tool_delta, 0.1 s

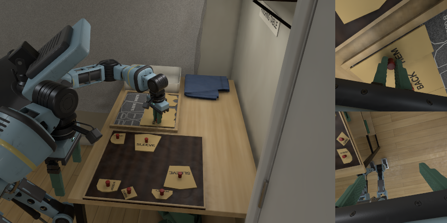R -228 513 564, 0 100 0, -7 0 -100, 110. L -25 768 1237, 0 99 13, -65 -9 75, 15. Base. Camera 809, 2 50 86, 100 -3 0

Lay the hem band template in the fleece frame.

R500500500 L501499506500500500485 B500500500
